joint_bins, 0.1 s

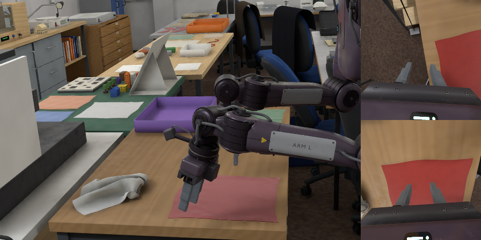R joints 5 5 -33 102 26 -101 97, 432 -75 73, 6 0 -100, -100 0 -6, 44. L joints -3 4 -1 106 -29 -84 16, 485 196 75, 31 1 -95, -25 -96 -9, 44. Torso joints 837. Base. Camera 232 1300 618, 22 -93 -29, -98 -21 -7

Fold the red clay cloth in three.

130 125 133 121 127 129 124 103 123 141 118 135 131 138 131 102 128 128 128 128
